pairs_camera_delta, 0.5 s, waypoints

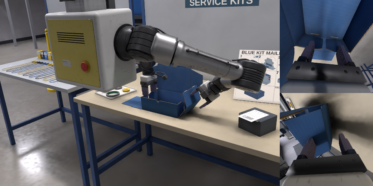R 295 33 1412, -53 51 68, 57 81 -17, 68. L 56 -9 1600, 6 94 33, -63 29 -72, 65. Base. Camera 1416, -7 -94 -33

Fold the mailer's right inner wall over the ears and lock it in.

R: position x=-34 y=-5 z=+27 rotation rx=+2.1 ry=-1.0 rz=+2.4 | L: position x=-1 y=+9 z=+3 rotation rx=-0.6 ry=+0.1 rz=+0.1 grip=+1
